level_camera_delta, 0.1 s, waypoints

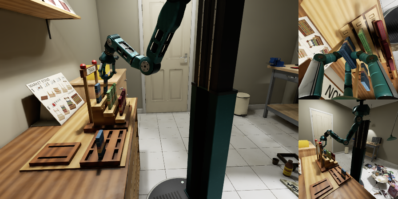R -286 197 1056, -24 97 5, 50 16 -85, 24, tips 0 -23 152, 14 8 152, -19 11 152. Base. Camera 472, -1 32 95, 100 3 0

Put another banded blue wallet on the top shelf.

R501503500500500500486t500503499i489494495m505497498 B500500500
